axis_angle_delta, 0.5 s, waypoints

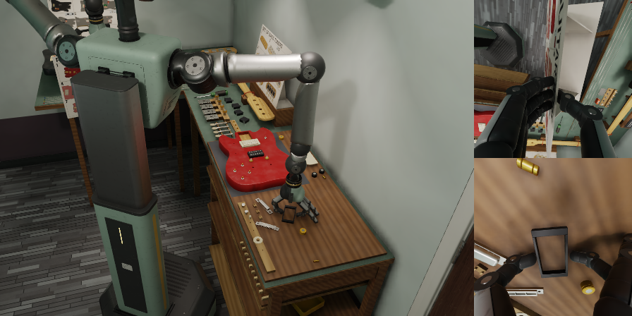R 115 -577 14, -7 -2 -100, 9 -100 1, 49, tips 0 -34 129, 23 103 129, 0 33 131, -23 102 129. L 433 413 402, 5 5 -100, 72 69 8, 0, tips 0 9 144, 23 -6 146, 0 -6 146, -23 -6 146. Base. Camera -1059 -747 1122, 77 26 -59, 33 -94 2

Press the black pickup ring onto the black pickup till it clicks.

right position: 0.0 -0.1 0.0; rotation: -0.94 0.29 -0.20 0.1; gripper: 4.0; thumb: 0.0 0.4 0.0; middle: 0.0 -0.5 0.0; ring: 0.0 0.0 0.0
left position: 0.0 -0.1 0.1; rotation: 0.91 -0.41 -0.10 0.1; thumb: 0.0 -2.2 -1.3; index: 0.0 1.5 -0.8; middle: 0.0 1.3 -0.7; ring: 0.0 1.4 -0.7
base: 0.0 0.0 0.0
